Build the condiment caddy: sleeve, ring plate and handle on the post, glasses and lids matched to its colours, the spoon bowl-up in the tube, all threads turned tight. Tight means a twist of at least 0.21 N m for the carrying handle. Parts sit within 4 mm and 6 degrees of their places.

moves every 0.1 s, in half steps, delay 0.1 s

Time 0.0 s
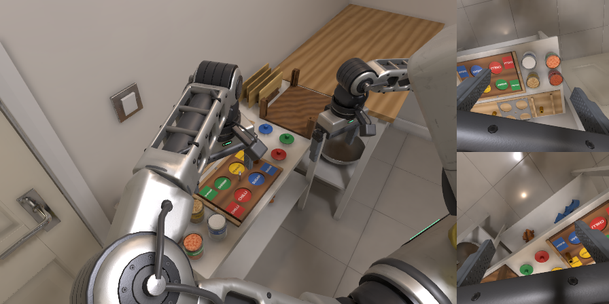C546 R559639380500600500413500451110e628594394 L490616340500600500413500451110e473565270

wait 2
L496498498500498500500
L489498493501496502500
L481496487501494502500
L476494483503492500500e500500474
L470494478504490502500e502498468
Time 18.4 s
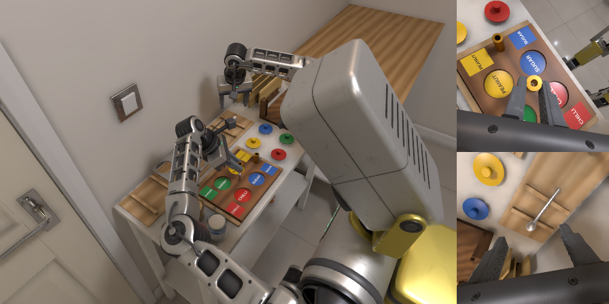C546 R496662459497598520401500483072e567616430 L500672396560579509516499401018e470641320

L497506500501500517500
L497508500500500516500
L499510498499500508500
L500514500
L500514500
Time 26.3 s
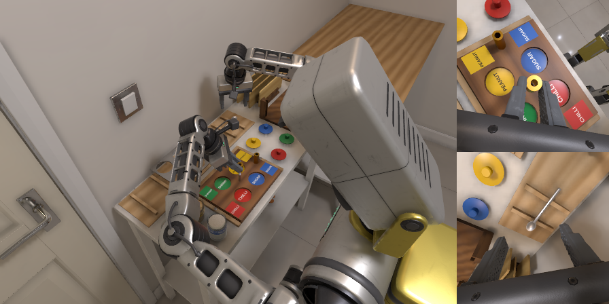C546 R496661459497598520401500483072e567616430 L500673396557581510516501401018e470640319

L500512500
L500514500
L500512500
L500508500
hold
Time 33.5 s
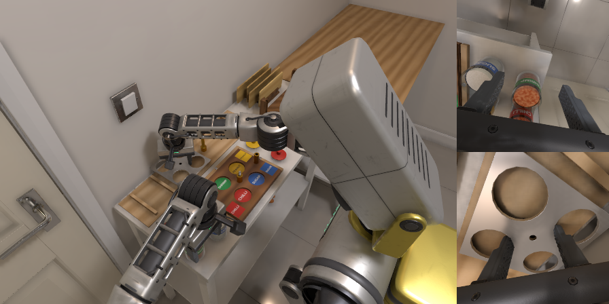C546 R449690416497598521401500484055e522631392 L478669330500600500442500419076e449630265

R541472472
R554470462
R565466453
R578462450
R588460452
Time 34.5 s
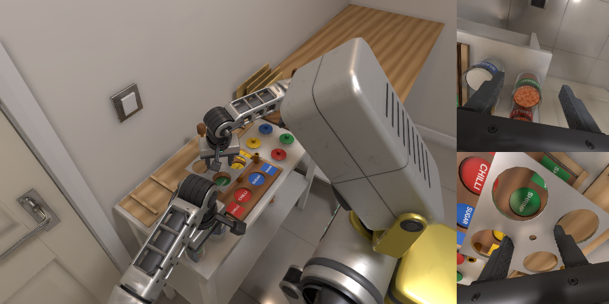C546 R487671398496598521401499484055e551618423 L478669330500600500442500419076e449630265

R557512495e538500518
R533534496e523512512
R513542497e507516505
R503530500
R500510500
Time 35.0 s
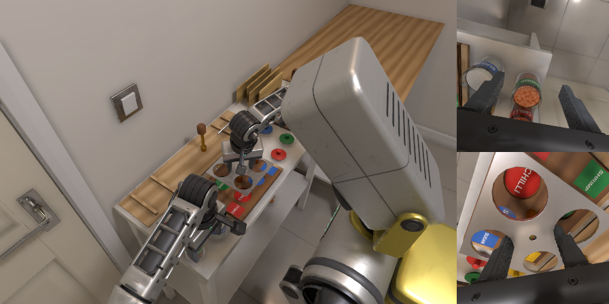C546 R500675396497598521401500484055e560619428 L478669330500600500442500419076e449630265

hold
hold
R498504501
R498510501
R500514500
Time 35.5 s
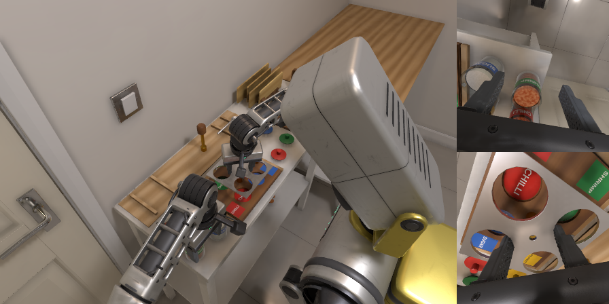C546 R500677396497598521401500484055e560620428 L478669329500600500442500419076e449630265

R500512500
hold
R500502500
hold
hold
R500504500
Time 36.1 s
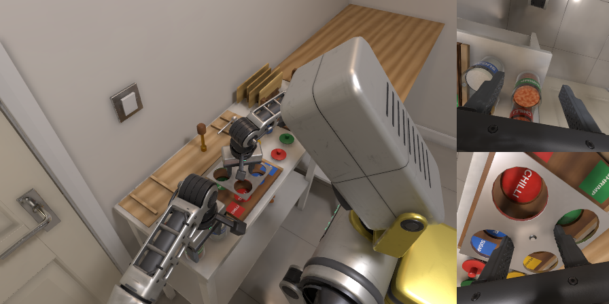C546 R500680396497598521401500484055e560621428 L478669330500600500442500419076e449630265

R500510500
R500512500
R500510500
R500506500
hold
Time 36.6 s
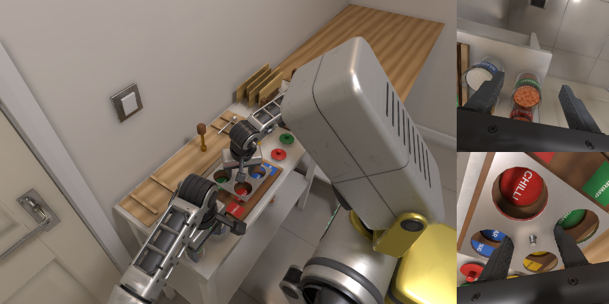C546 R500682396497598521401500484055e559622428 L478669330500600500442500419076e449630265

hold
hold
R500500500500500500515
hold
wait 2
R500488500
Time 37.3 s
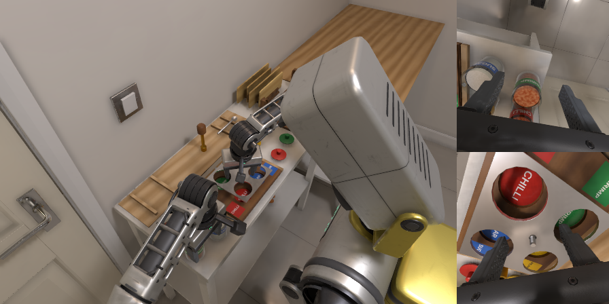C546 R500682396496598521401500484070e559623428 L478669329500600500442500419076e449630265

R500470500
R495458504500498500500
R489460512497494500500
R475464530496488498500
R459468551492482496500
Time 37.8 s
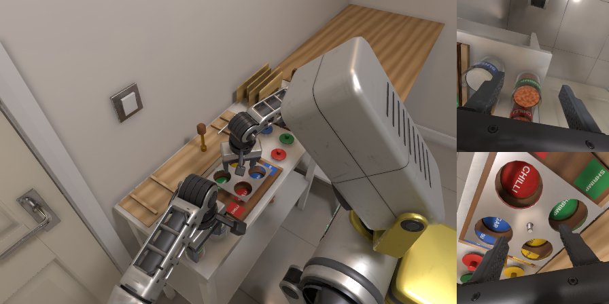C546 R499675397496598520402500482070e560619428 L478669329500600500442500419076e449630265

R446470564491476495488
R440468569491472495500
R439466570489470496500
R438466573489470496500
R441468571492472496500
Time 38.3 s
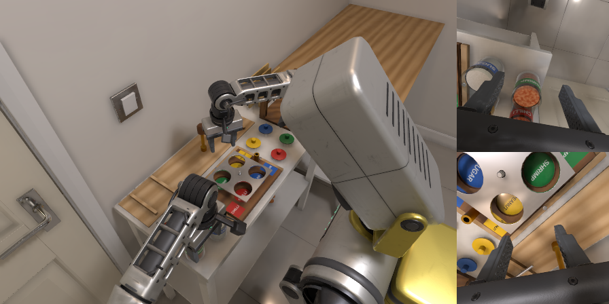C546 R485666414497599510408501461058e556617426 L478669329500600500442500419076e449630265

R445470565492474496500
R448472560493476498500
R458478550493480498500
R467482539496484498500
R479494528499488498500
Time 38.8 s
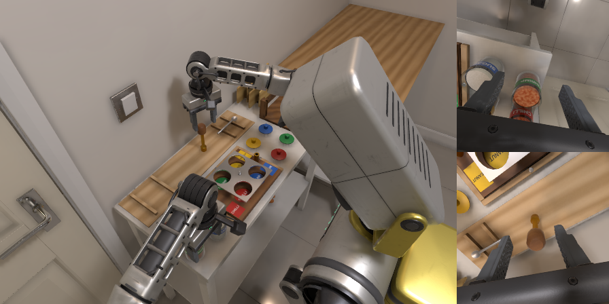C546 R471658431499600501419500441058e540615415 L478669330500600500442500419076e449630265

R489510514
R495516507500498500500
R498510504
hold
hold
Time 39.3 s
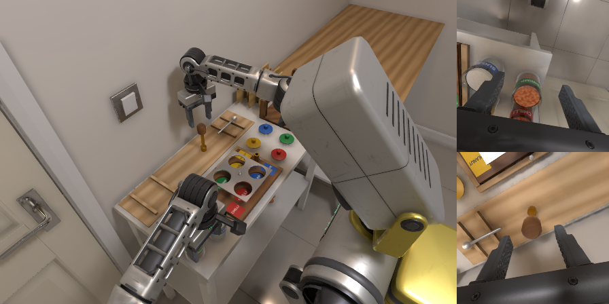C546 R468660435500600499423500436058e534615408 L478669330500600500442500419076e449630265

R501512502503500500500
R503526503
R503536503
R500538500
R500536500
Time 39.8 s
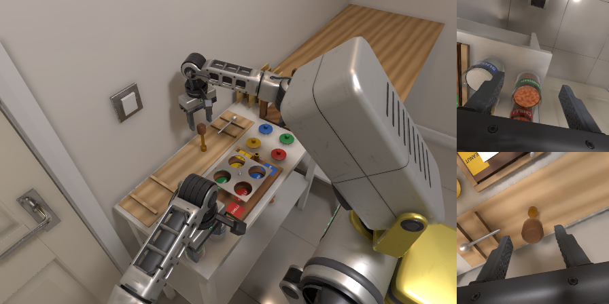C546 R468664435500600501423500436058e535618411 L478669330500600500442500419076e449630265

R501528502
R500518500
R500508500
hold
hold
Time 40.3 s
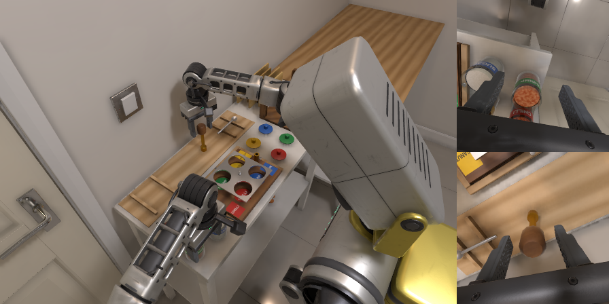C546 R468671435500600501423500436058e536621412 L478669329500600500442500419076e449630265

hold
R500500500500500500460
R500500500500500500460
R500500500500500500460
R500500500500500500490
R500500500500500500490
R500500500500500500490
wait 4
R500476500
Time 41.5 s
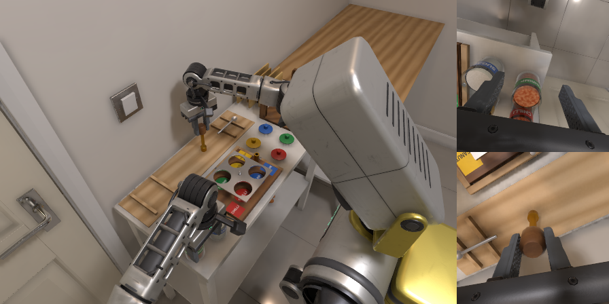C546 R468671435500600501423500436031e536621412 L478669329500600500442500419076e449630265

R502452496
R512442483
R525448467
R541462452
R552476437
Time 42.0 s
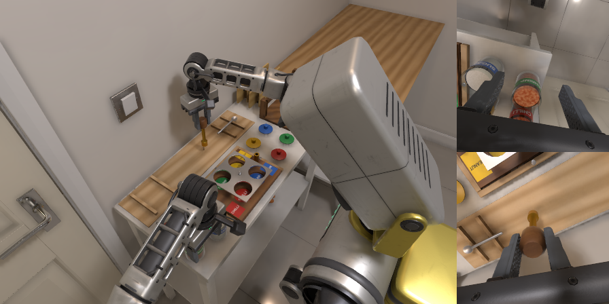C546 R471660432500600501423500436031e540616415 L478669330500600500442500419076e449630265

R563482426
R567482417
R570480415e554486526
R572480414
R567482420
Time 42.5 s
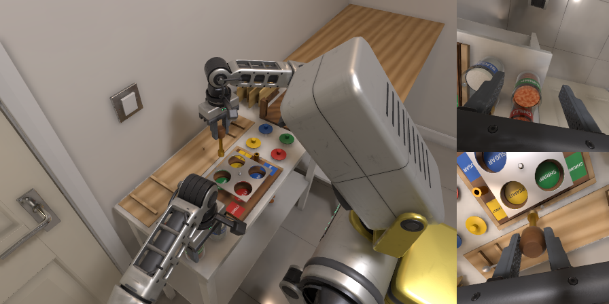C546 R487654412499600501423500436031e557613425 L478669330500600500442500419076e449630265

R557484431
R538496451
R518514475
R505518491
hold
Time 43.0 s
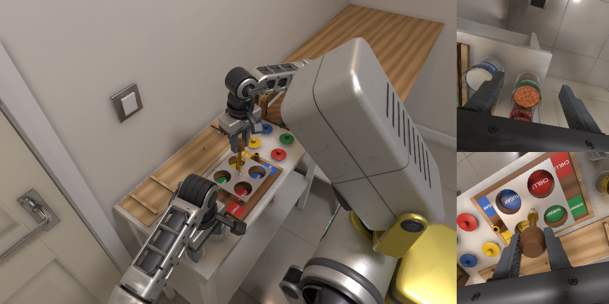C546 R500653396500600501423500436031e563612428 L478669329500600500442500419076e449630265

hold
R500502500
R500508500
R500516500
R498518501
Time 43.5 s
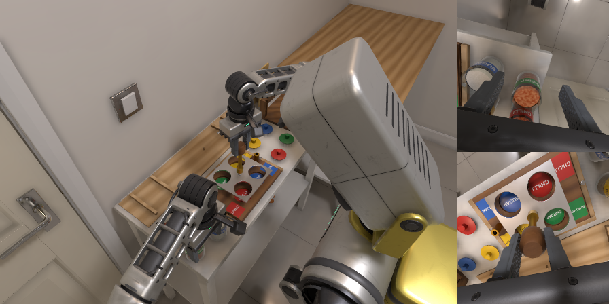C546 R500655396500600500423500436031e563613428 L478669330500600500442500419076e449630265

R498518501
R500510500
hold
hold
R500504500500546500500
R500504500500594500500
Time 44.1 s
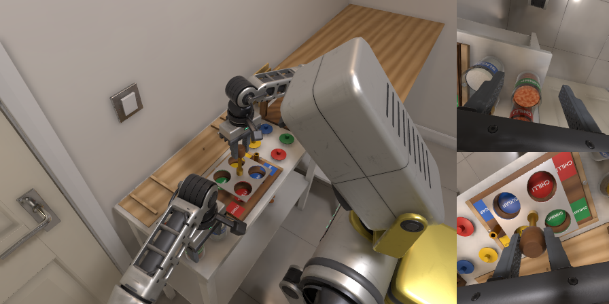C546 R500658396500600500423500436031e563615429 L478669329500600500442500419076e449630265

R500504500500614500500e504486499
R500504500500616500500
R500504500500616500500
R500504500501616502500
R500504500501616502500
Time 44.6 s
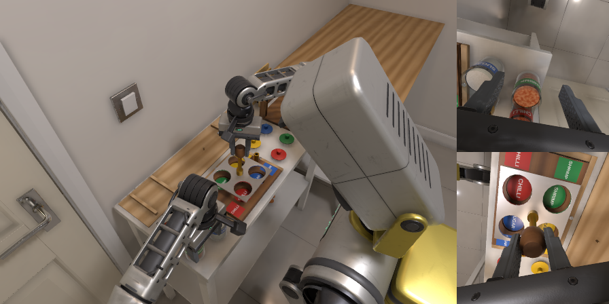C546 R500658396500600500404500528031e564612428 L478669329500600500442500419076e449630265

R500504500501614502500
R500504500501614502500e503484497
R500504500501616502500
R500504500501616502500
R500504500501616502500
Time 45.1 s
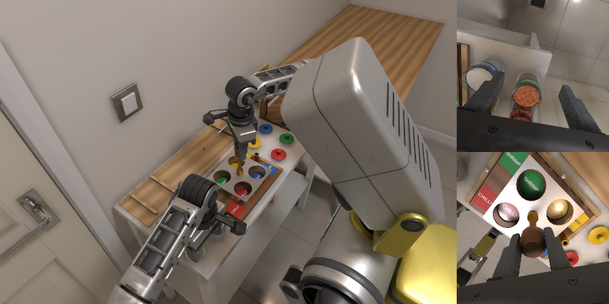C546 R500658396500600500478500597031e564609428 L478669329500600500442500419076e449630265

R500504500501616502500
R500504500501616502500e502484496
R500504500502614499500
R500504500502614499500
R500504500501616502500
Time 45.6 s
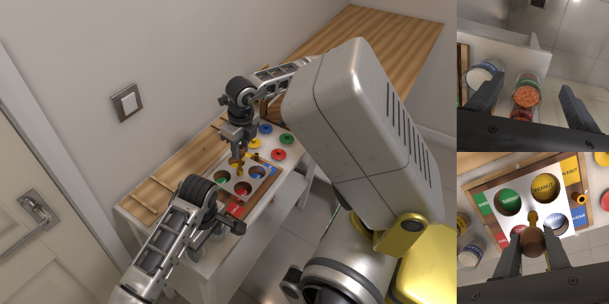C546 R500658396500600500574500567031e565606427 L478669329500600500442500419076e449630265

R500504500500616500500e503482495
R500504500500616500500
R500504500500616500500 L500500500
R500504500500614500500
R500504500500608500500
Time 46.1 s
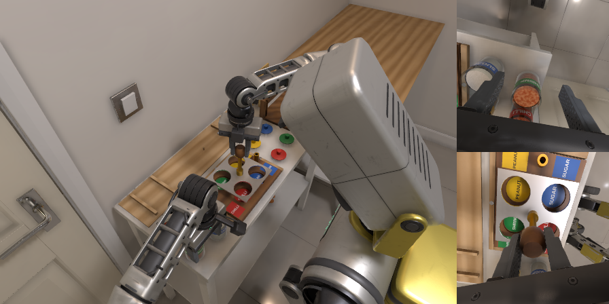C546 R500658396500600500594500467031e566602426 L478669329500600500442500419076e449630265

R500504500500568500500
R500504500502526499500
hold
hold
R500504500500500500512
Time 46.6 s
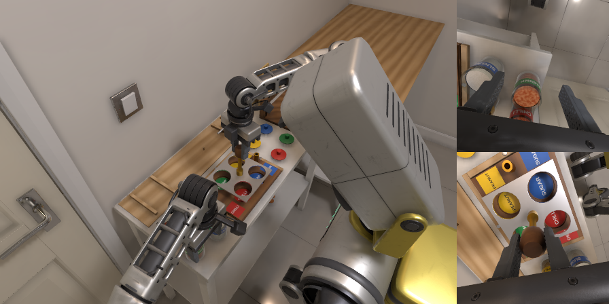C546 R500658396500600500566500425031e566600425 L478669329500600500442500419076e449630265

hold
hold
hold
R500500500502492499500
R500500500500450500500
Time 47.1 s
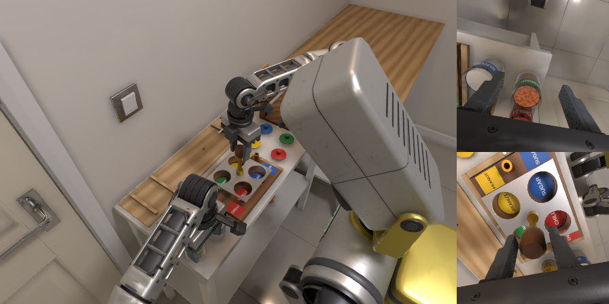C546 R500659396500600500566500425043e566600425 L478669329500600500442500419076e449630265

R500500500500406500500
R501500502500386500500e501510504
R500500500500382500500
R500500500500382500500
R500500500500382500500
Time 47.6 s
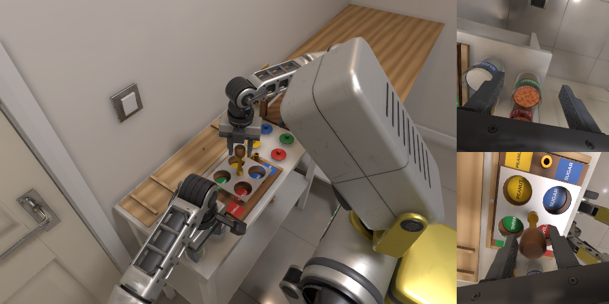C546 R500659396500600501600500506043e565604427 L478669329500600500442500419076e449630265

R500500500500382500500
R500500500502382499500
R500500500500382497500e496508501
R500500500499380498500
R500500500500380500500
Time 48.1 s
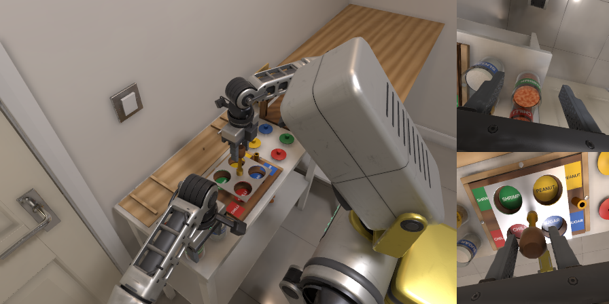C546 R500659396500600501550499587043e565607427 L478669329500600500442500419076e449630265

R500502500500382500500
R500500500499382498500e498508501
R500500500499382498500
R500500500500382500500
R500500500500382500500
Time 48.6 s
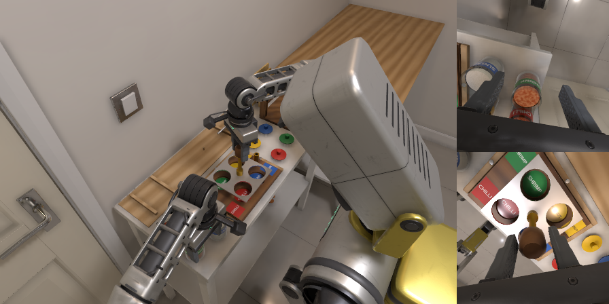C546 R500659396500600501445500583043e564610428 L478669329500600500442500419076e449630265

R500500500500382500500
R500500500499380498500e498506501
R500500500499380498500
R500500500500382500500
R500502500500382500500
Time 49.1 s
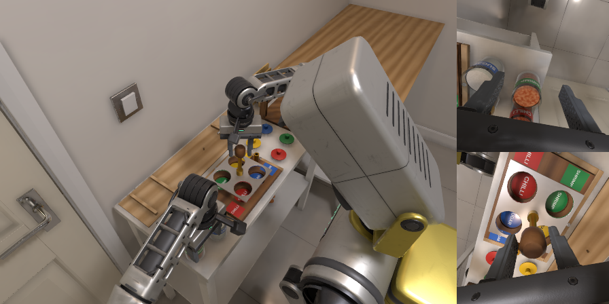C546 R500659396500600500401500487043e564613428 L478669329500600500442500419076e449630265

R500500500502382499500
R500500500502382499500e497506500
R500500500499382498500
R500500500499380498500
R500500500500388500500
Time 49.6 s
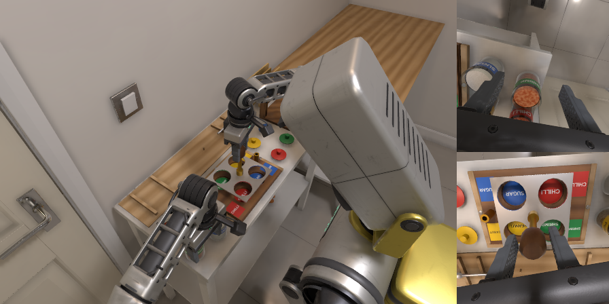C546 R500659396500600501466501406043e563616429 L478669329500600500442500419076e449630265

R500500500500430500500
R500500500
hold
R500500500500500500500
hold
R500500500
R500500500500500500460
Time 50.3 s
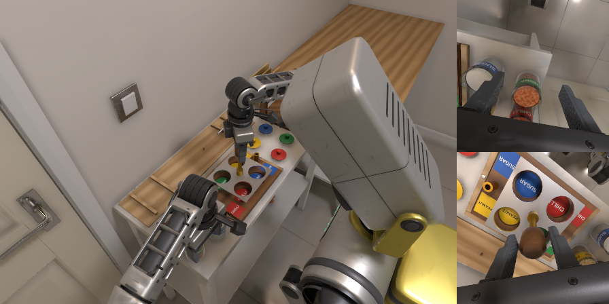C546 R500659396500600500519500402043e563618429 L478669329500600500442500419076e449630265

R500500500500500500460
R500500500500500500464
hold
R500500500500508500500e503494500
R500500500500550500500e502488499
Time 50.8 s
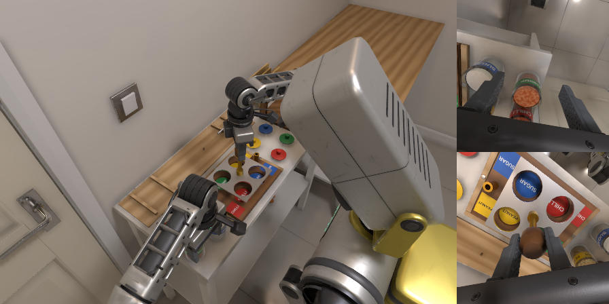C546 R500659396500600500519500402031e563618429 L478669329500600500442500419076e449630265

R500500500500594500500
R500500500500614500500
R500500500501618502500
R500500500501618502500
R500500500501618502500e500484497
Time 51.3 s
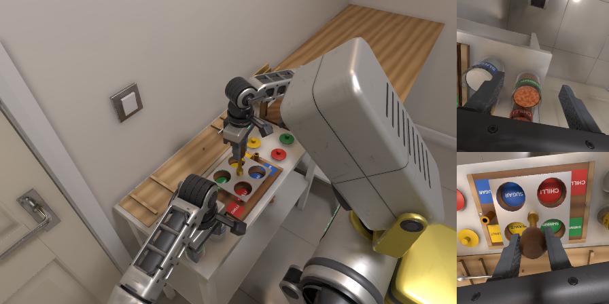C546 R500659396500600500443500418031e563616429 L478669329500600500442500419076e449630265

R500500500501620502500
R500500500501620502500
R500500500500618500500
R500500500501618502500
R500500500501620502500
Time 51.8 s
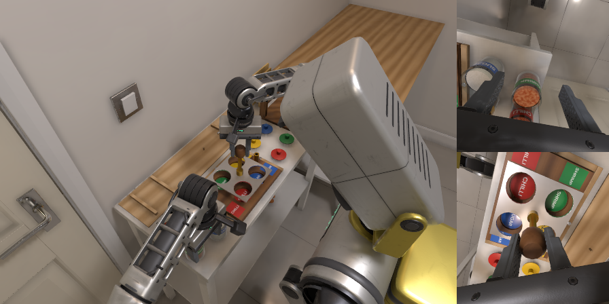C546 R500659396500600500401500514031e564613428 L478669329500600500442500419076e449630265

R500500500501620502500e503484497
R500500500501618502500
R500500500501618502500
R500500500501618502500
R500500500501618502500e503484497
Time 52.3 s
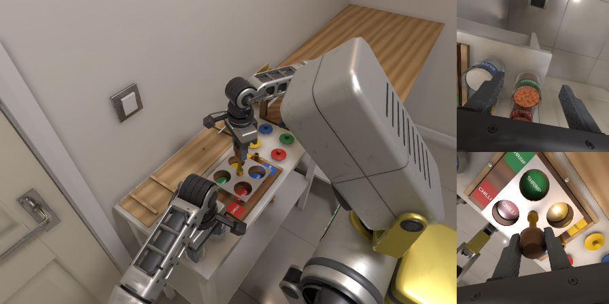C546 R500659396500600500468500595031e564610428 L478669329500600500442500419076e449630265

R500500500501620502500
R500500500503620500500
R500500500503618500500
R500500500503618500500e501482494
R500500500503618500500
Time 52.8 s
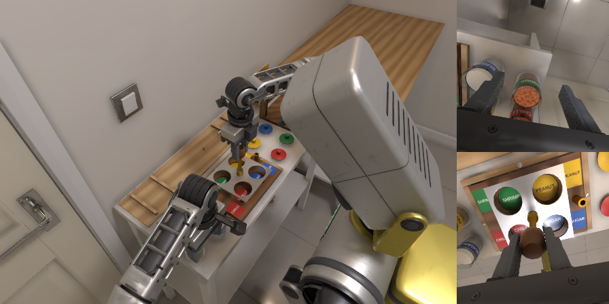C546 R500659396500600500571500571031e565607427 L478669330500600500442500419076e449630265

R500500500500620500500
R500500500500620500500
R500500500500618500500
R500500500500618500500e502478493
R500500500501612502500
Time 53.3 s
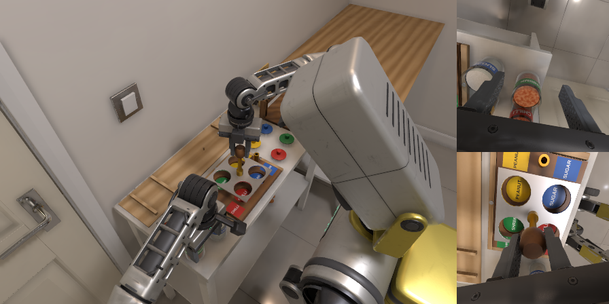C546 R500659396500600500595500469031e566603426 L478669329500600500442500419076e449630265

R500500500501570502500
R500500500500526500500
hold
hold
R500500500500498500512
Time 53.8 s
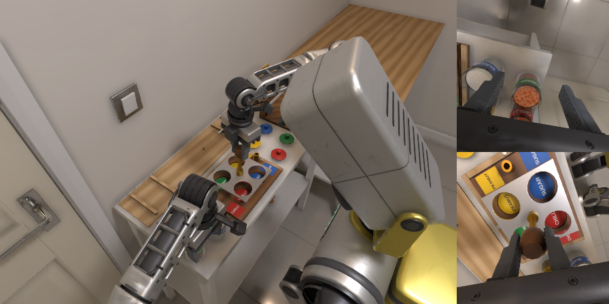C546 R500659396500600500565500424031e566600425 L478669329500600500442500419076e449630265

hold
hold
hold
R500500500500492500500
R500500500500452500500
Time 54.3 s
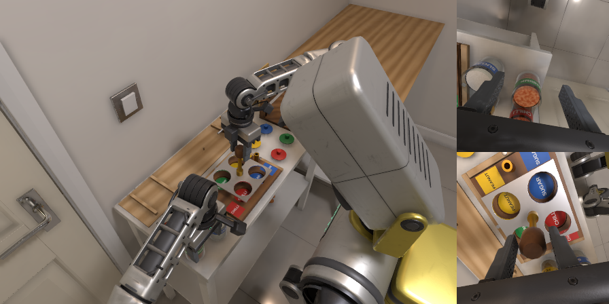C546 R500659396500600500566500425043e566600425 L478669329500600500442500419076e449630265

R500500500502410499500
R500502500502388499500
R500500500500384500500
R500500500499384498500
R500500500500384500500e500510503
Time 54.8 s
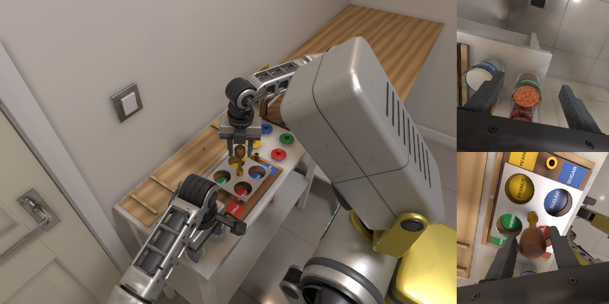C546 R500659396500600501600500504043e565604427 L478669329500600500442500419076e449630265

R500500500500384500500
R500500500500384500500
R500500500499384498500
R501500502499382498500
R500500500500382500500e498508501
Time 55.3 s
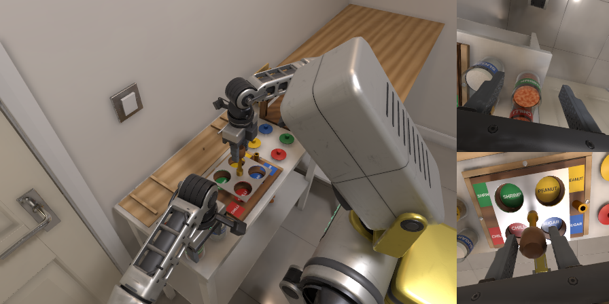C546 R500659396500600500543500590043e565608427 L478669329500600500442500419076e449630265

R500500500500384500500
R500500500500384500500
R500502500500384500500
R500500500500384500500
R500500500502384499500e498506501
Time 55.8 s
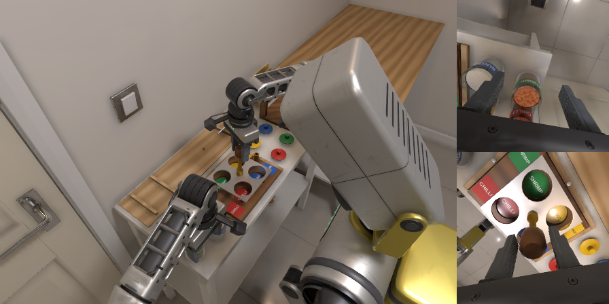C546 R500659396500600501440499580043e564611428 L478669329500600500442500419076e449630265

R500500500500384497500
R500500500499384498500
R498500501499384498500
R500500500500382500500e501506502
R499500498500382500500
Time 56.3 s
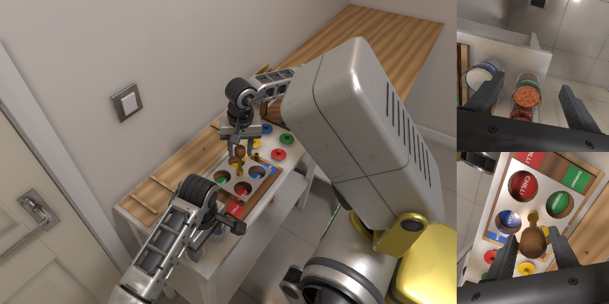C546 R500659397500600501401500484043e563614428 L478669330500600500442500419076e449630265

R500500500500384500500
R500500500499384498500
R500500500499392498500
R500500500500432500500
hold
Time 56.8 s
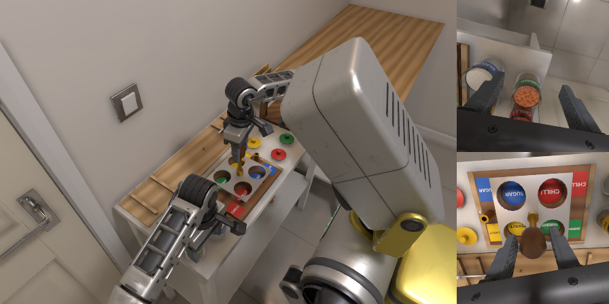C546 R500659396500600500462500408043e563616429 L478669329500600500442500419076e449630265

R500500500500496500500
hold
hold
R500500500500500500460
R500500500500500500460
R500500500500500500464
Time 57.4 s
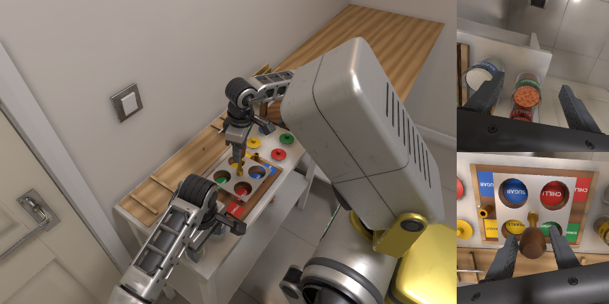C546 R500659396500600500466500406036e563617429 L478669329500600500442500419076e449630265

hold
R500500500500508500500
R500500500500548500500e502490499
R500500500500592500500
R500500500501612502500
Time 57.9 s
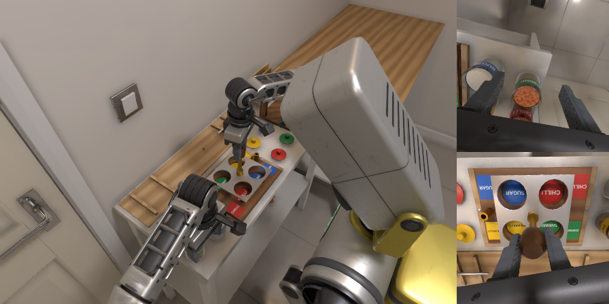C546 R500659396500600500453500412031e563616429 L478669329500600500442500419076e449630265

R500500500501616502500
R500500500500618500500
R500500500500618500500e502488499
R500500500501616502500
R500500500501616502500
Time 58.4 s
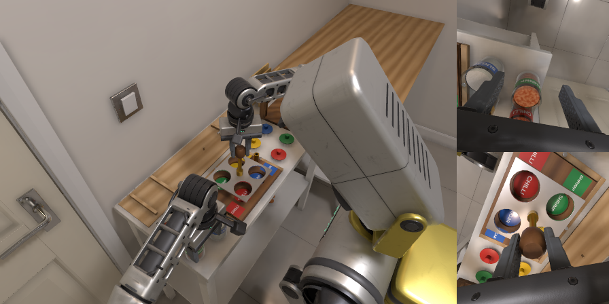C546 R500659396500600500400500499031e564614428 L478669329500600500442500419076e449630265

R500500500501616502500e503484497
R500500500501616502500
R500500500501618502500
R500500500501618502500
R500500500501616502500
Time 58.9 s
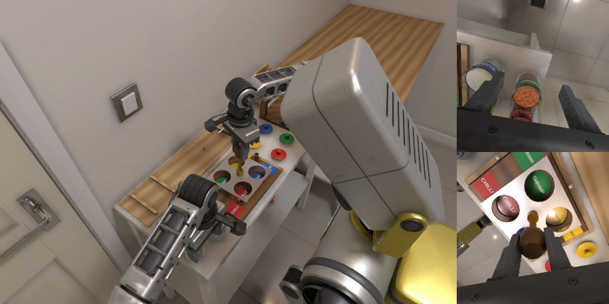C546 R500659396500600500453500588031e564611428 L478669329500600500442500419076e449630265

R500500500503616500500
R500500500503616500500e502482496
R500500500503616500500
R500500500503616500500
R500500500501618502500
